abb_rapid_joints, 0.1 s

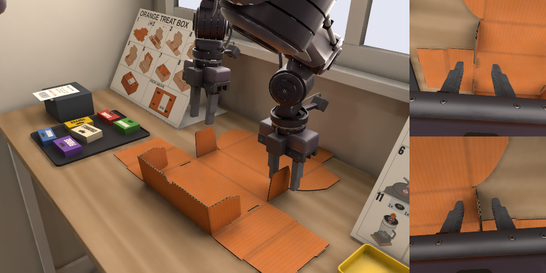R joints 57 19 -80 48 -64 -23 109, 564 -155 40, 6 0 -100, 3 -100 0, 44. L joints 69 9 -89 50 -79 -9 131, 526 70 113, -13 -1 -99, 3 -100 0, 44. Torso joints 903. Base. Camera 38 -542 471, 56 69 -47, 78 -63 0
T_ROB_R: MoveAbsJ [57.4,18.5,-79.8,48.0,-64.0,-22.7,109.4], vmax, fine, tool0;
T_ROB_R: g_MoveTo 44.0;
T_ROB_L: MoveAbsJ [68.9,9.1,-89.4,49.9,-79.4,-9.2,131.3], vmax, fine, tool0;
T_ROB_L: g_MoveTo 44.1;
Set_torso [903.2];
Set_base [0.0,0.0,0.0];

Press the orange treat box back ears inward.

T_ROB_R: MoveAbsJ [57.1,18.2,-80.1,47.1,-63.1,-22.6,108.7], vmax, fine, tool0;
Set_base [-0.1,0.0,0.0];
